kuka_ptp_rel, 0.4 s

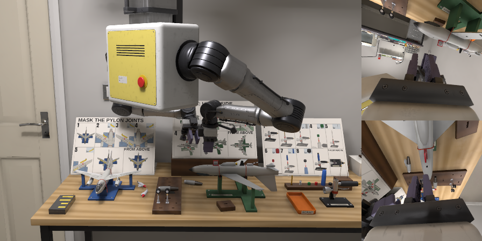R joints 58 22 -97 123 -129 84 -35, 303 -3 208, 4 11 -99, -67 -74 -11, 10. L joints 32 44 -62 110 103 -70 -73, 322 97 224, -47 -68 -56, 85 -52 -9, 20. Torso joints 692. Base. Camera -791 -967 643, 68 70 -21, 72 -69 0

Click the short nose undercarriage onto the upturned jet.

R: PTP_REL {A1 -0.03, A2 -1.09, A3 -0.64, A4 -2.24, A5 2.41, A6 3.05, A7 1.20}
R: GRIP(0.0)
L: PTP_REL {A1 0.02, A2 -0.05, A3 -0.01, A4 -0.03, A5 -0.01, A6 0.00, A7 0.00}
